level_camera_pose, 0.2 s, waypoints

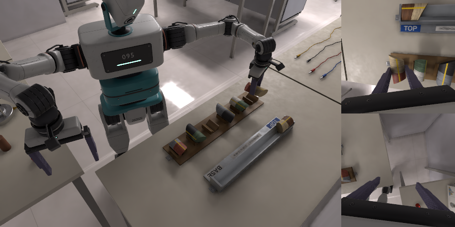R -313 615 389, 0 100 0, -94 0 -34, 128. L 396 770 897, 9 99 13, -63 15 -76, 47. Base. Camera 874, -2 72 69, 100 3 0
R422654347500600500406500466128 L599692474509599513437515424047 B500500500

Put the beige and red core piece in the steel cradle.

L601690464504599511460512409037
